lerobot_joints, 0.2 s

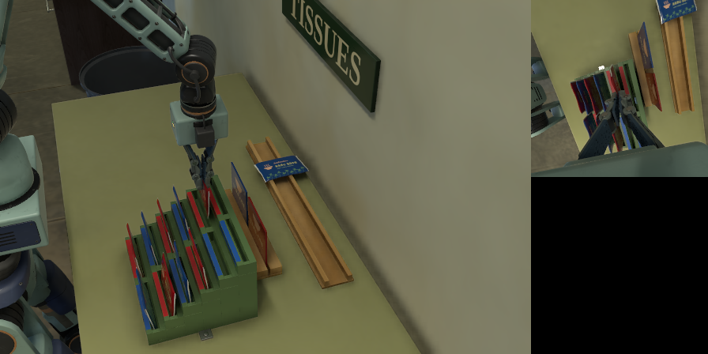R joints 24 16 11 123 6 44 -108, 407 -57 208, 0 13 -99, 100 0 0, 1. Torso joints 432. Base. Camera 218 -1031 971, 25 75 -61, 95 -32 -1
{"j1.pos": 24.2, "j2.pos": 15.9, "j3.pos": 11.2, "j4.pos": 122.6, "j5.pos": 6.4, "j6.pos": 43.8, "j7.pos": -108.0, "grip.pos": 1, "t1.pos": 431.7, "forward.pos": 0.0, "left.pos": 0.0, "turn_left.pos": 0.0}

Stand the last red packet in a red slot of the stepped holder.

{"j1.pos": 24.3, "j2.pos": 17.1, "j3.pos": 11.1, "j4.pos": 123.3, "j5.pos": 6.2, "j6.pos": 41.8, "j7.pos": -108.3, "grip.pos": 0, "t1.pos": 431.7, "forward.pos": -0.2, "left.pos": -0.2, "turn_left.pos": 0.0}
